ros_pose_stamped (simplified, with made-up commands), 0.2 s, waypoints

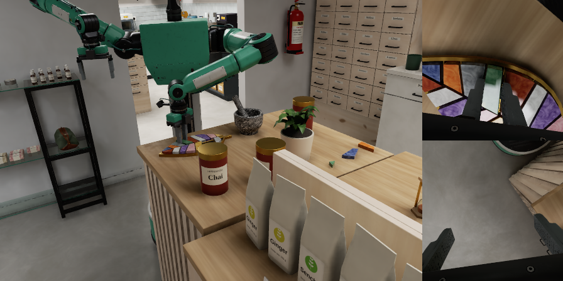R 393 -312 289, 0 0 -100, 0 100 0, 110. L 518 27 36, -1 0 -100, -78 63 1, 23. Base. Camera 1763 156 581, -91 -1 -41, 2 100 -5
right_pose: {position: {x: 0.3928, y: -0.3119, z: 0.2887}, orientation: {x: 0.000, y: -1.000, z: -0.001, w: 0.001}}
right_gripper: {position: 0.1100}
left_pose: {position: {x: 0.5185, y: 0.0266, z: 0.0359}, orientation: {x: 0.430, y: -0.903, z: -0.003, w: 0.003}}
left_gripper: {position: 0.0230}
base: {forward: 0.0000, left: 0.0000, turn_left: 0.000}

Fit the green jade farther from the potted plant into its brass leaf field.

right_pose: {position: {x: 0.3926, y: -0.3115, z: 0.2889}, orientation: {x: 0.000, y: -1.000, z: -0.001, w: 0.001}}
left_pose: {position: {x: 0.5185, y: 0.0270, z: 0.0358}, orientation: {x: 0.425, y: -0.905, z: -0.001, w: 0.002}}
left_gripper: {position: 0.0320}
base: {forward: -0.0001, left: 0.0003, turn_left: 0.000}
